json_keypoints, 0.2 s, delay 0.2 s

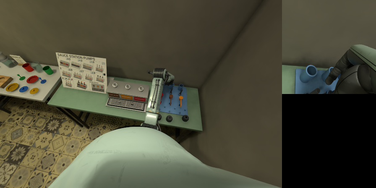R 649 -275 114, 0 0 -100, 60 -80 0, 11, tips 20 35 149, 20 78 150, 8 52 90, -13 49 79. Base. Head -8 56. Camera 101 -10 845, 55 -8 -83, -14 -99 0
{"arm": {"points": [649.7, -275.2, 233.6, 639.9, -262.8, 113.6, 658.7, -287.8, 113.5], "thumb": [19.5, 34.6, 149.3], "index": [20.4, 77.7, 150.4], "middle": [8.3, 52.2, 89.8], "ring": [-13.2, 48.7, 79.3]}, "base": [0.0, 0.0, 0.000], "head": [-0.141, 0.977]}

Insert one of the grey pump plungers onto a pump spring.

{"arm": {"points": [655.7, -270.0, 207.5, 646.0, -257.8, 87.5, 664.7, -282.7, 87.5], "thumb": [19.6, 34.7, 149.3], "index": [20.3, 77.6, 150.3], "middle": [8.2, 52.2, 89.8], "ring": [-13.2, 48.9, 79.0]}, "base": [0.1, 0.0, 0.000]}
